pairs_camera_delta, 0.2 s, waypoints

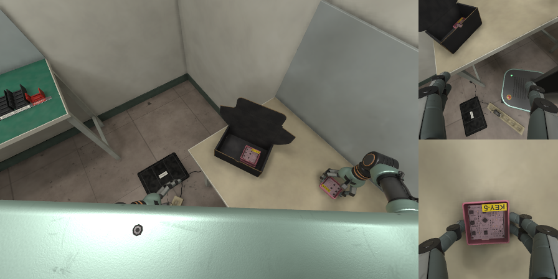R 558 209 806, -11 54 84, -64 -69 36, 73, tips 0 -48 146, 12 42 147, -12 43 146. L -117 231 661, 59 10 80, 14 96 -23, 126, tips 0 75 145, 12 -74 147, -12 -74 146. Base. Head 2 62. Camera 1629, 0 -47 -88

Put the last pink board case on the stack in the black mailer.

R: position x=+0 y=+0 z=-4 rotation rx=-0.7 ry=-0.5 rz=-0.5 grip=-14 thumb thumb_x=+0 thumb_y=+14 thumb_z=-1 index index_x=+0 index_y=-14 index_z=-2 middle middle_x=+0 middle_y=-13 middle_z=-1 | L: position x=+0 y=+0 z=+0 rotation rx=-0.5 ry=+0.7 rz=+0.2 thumb thumb_x=+0 thumb_y=-1 thumb_z=+0 index index_x=+0 index_y=+0 index_z=-1 middle middle_x=+0 middle_y=+0 middle_z=+0 | base forward=+0 left=+0 turn_left=+0.0
